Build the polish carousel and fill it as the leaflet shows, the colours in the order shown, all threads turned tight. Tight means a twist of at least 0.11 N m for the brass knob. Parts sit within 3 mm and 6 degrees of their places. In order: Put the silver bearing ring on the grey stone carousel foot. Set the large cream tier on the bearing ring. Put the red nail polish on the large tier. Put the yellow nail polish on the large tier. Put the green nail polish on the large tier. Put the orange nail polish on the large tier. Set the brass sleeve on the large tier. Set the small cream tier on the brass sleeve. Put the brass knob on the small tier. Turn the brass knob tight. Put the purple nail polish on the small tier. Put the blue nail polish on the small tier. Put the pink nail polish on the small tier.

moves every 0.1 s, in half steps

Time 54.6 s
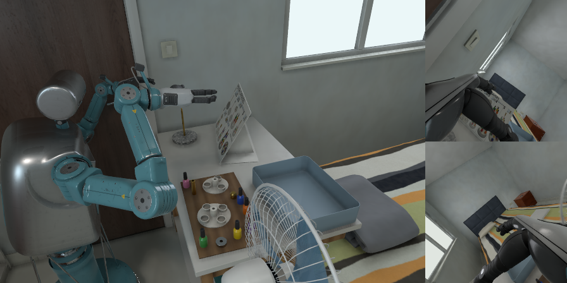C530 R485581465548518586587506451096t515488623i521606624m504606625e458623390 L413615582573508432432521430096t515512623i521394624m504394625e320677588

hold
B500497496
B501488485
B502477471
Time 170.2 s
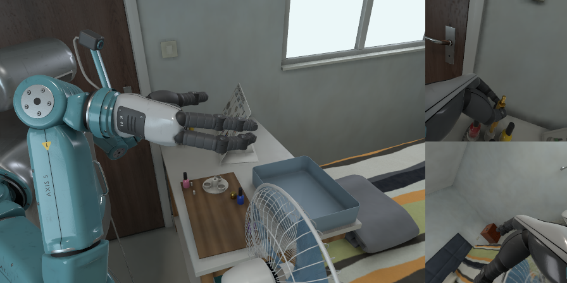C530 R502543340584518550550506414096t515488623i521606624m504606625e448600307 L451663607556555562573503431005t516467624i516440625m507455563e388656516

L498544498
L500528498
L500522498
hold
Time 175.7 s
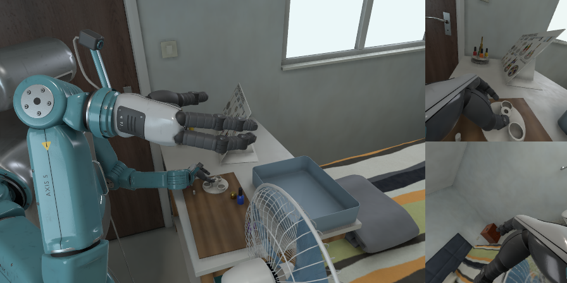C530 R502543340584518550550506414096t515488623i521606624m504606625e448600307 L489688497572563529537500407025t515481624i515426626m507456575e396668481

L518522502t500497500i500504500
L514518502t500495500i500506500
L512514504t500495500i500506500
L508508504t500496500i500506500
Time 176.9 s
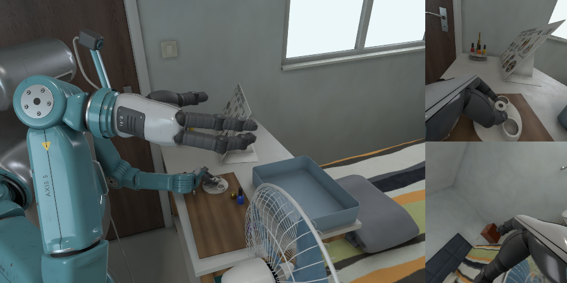C530 R502543340585518550550506414096t515488623i521606624m504606625e448600307 L493694498572563528537500407011t515473624i515438625m507456572e399668481

L500492500m500500497
L500478502t501487497i502514496m500500497
L496458516m500500497
L487436536
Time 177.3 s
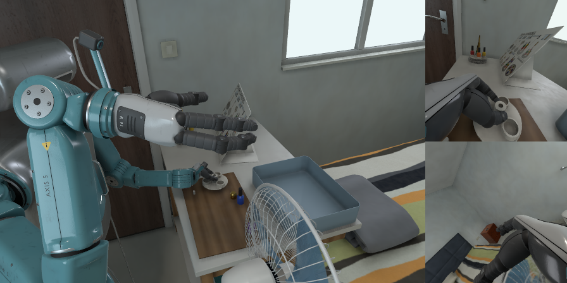C530 R502543339585518550550506414096t515488623i521606624m504606625e448600307 L493689499572563528537500407011t515473624i515438626m507456568e399668482

L477424556m500500497e487494544
L473422570e485492554
L473422576m500500497e485490556
L471424578502498500500e487486554
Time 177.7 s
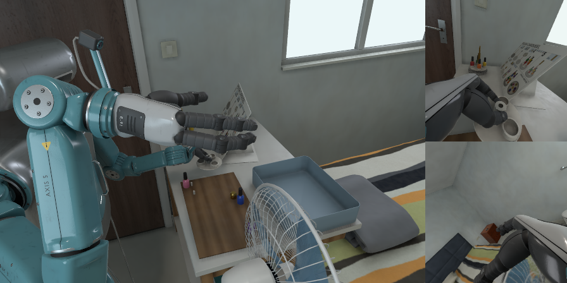C530 R502543340584518550550506414096t515488623i521606624m504606625e448600307 L487671515572563528537500407011t515473624i515438626m507456565e395666492

L471424578m500499498e489484552
L471424578500498500500e491482550
L471426580e493480552
L471430582e491478552
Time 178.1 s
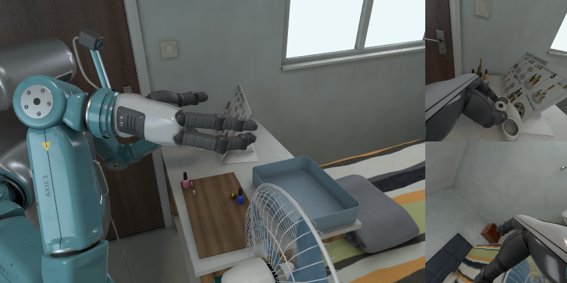C530 R502543340584518550550506414096t515488623i521606624m504606625e448600307 L481657529572563529537500407012t515473624i515438626m507455563e393662503

L469434585502498500500e489476550
L467438587e485474548
L464444589500498500500e481474546
L464452593500498500500e477474542
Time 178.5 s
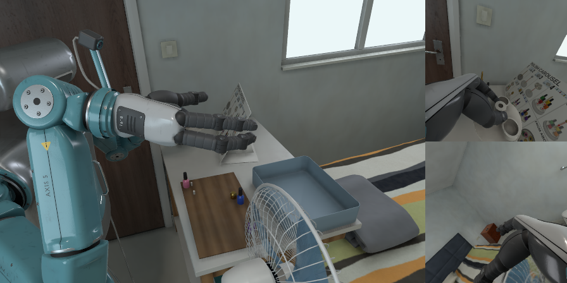C530 R502543340584518550550506414096t515488623i521606624m504606625e448600307 L473643550572563530538500408012t515473624i515438626m507455563e390657513

L462460597e473476538
L460468601e471478532
L460480601500498500500e472480526
L460490603e472482522
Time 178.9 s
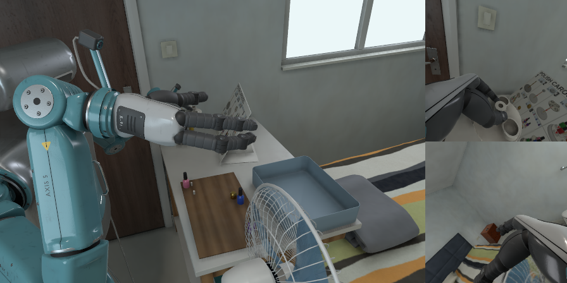C530 R502543340584518550550506414096t515488623i521606624m504606625e448600307 L465638572571563530539500408012t515473624i515438626m507455563e385652520

L460498603502496500500e474484518
L460506603e476486516
L460512603e478484514
L460516605e484482516
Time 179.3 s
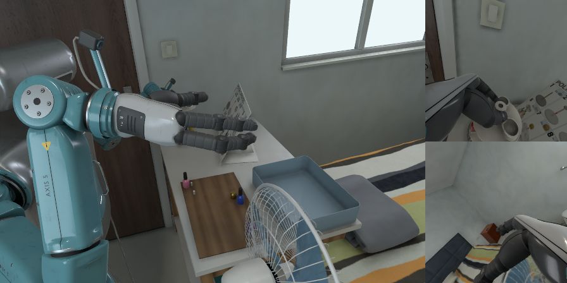C530 R502543340584518550550506414096t515488623i521606624m504606625e448600307 L457639594571563531540500408012t515473624i515438626m507455563e379649524

L462520595e488484514
L469526577500498500500e492490512
L479528552e496496506
L490524526e498500498
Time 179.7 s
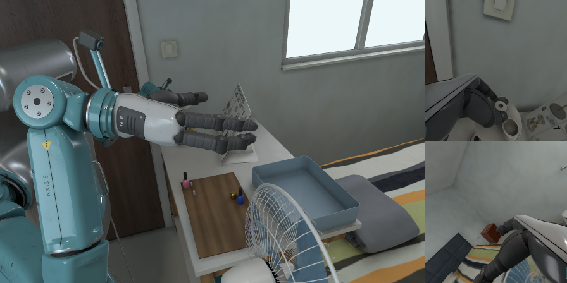C530 R502543340584518550550506414096t515488623i521606624m504606625e448600307 L451644608571563531540500408012t515473624i515438626m507455563e378646527

L496516508e498502494
L500510500
L502506498
hold
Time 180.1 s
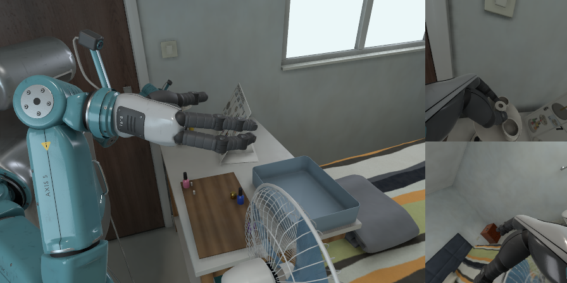C530 R502543340585518550550506414096t515488623i521606624m504606625e448600307 L451646608571563531541500409012t515473624i515438626m507455563e377646526

hold
L500500500
hold
hold
L500502500500496500500
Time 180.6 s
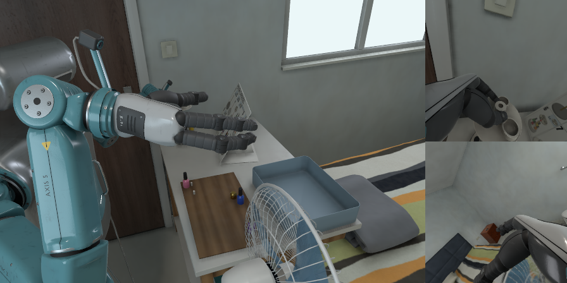C530 R502543340585518550550506414096t515488623i521606624m504606625e448600307 L451646609571563532541500409012t515473624i515438626m507455563e377647526

L500506498500494500500
L500508498500494500500
L500508498500494498500
L500508500
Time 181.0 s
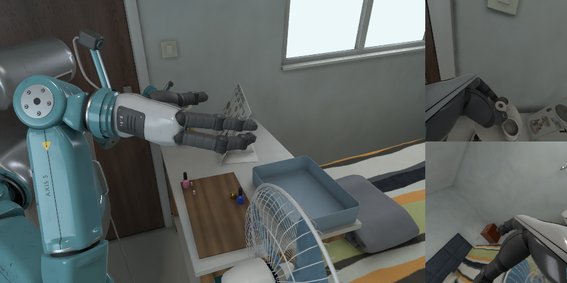C530 R502543340585518550550506414096t515488623i521606624m504606625e448600307 L451648608570563535545500411012t515473624i515438626m507455563e379648525

L500510500500498500500
L500510500
L500510500
L500510500
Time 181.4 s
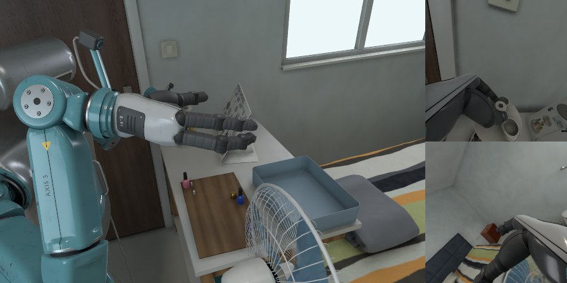C530 R502543340585518550550506414096t515488623i521606624m504606625e448600307 L451650608569563535545500411012t515473624i515438626m507455563e379649524

L500512500
L500510500
L500510500
L500510500
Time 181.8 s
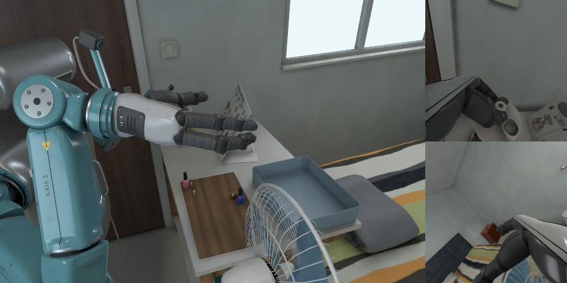C530 R502543340584518550550506414096t515488623i521606624m504606625e448600307 L451652608569563535545500411012t515473624i515438626m507455563e379649523

L500510500
hold
hold
hold
L500508500
